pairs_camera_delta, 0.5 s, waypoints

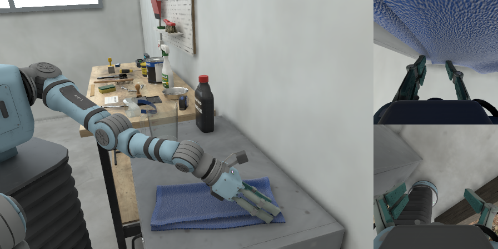R -190 315 360, 5 91 41, -49 38 -79, 120. L 196 200 670, 83 54 10, 7 -29 95, 46. Camera 1391, -5 -91 -41

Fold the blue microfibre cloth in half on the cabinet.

R: position x=+1 y=+1 z=+0 rotation rx=+0.0 ry=+0.0 rz=+0.1 | L: position x=+2 y=+6 z=-4 rotation rx=-2.1 ry=+3.8 rz=+2.5 grip=-19
